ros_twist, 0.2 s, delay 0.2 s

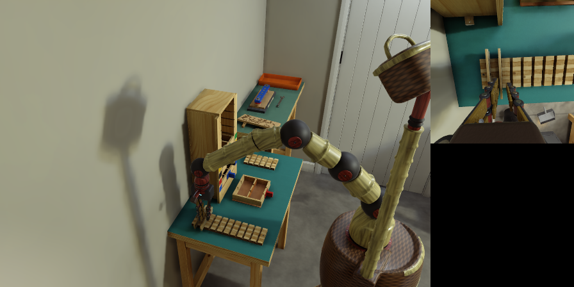R 663 326 70, -1 -1 -100, -96 -28 2, 19. Base. Camera -132 1192 1268, 53 -64 -56, -78 -62 -3

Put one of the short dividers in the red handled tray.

twist: {linear: {x: 0.000, y: 0.000, z: 0.000}, angular: {x: 0.00, y: 0.00, z: 0.00}}
gripper: {position: 0.019}
cmd_vel: {linear: {x: 0.000, y: 0.000}, angular: {z: 0.00}}
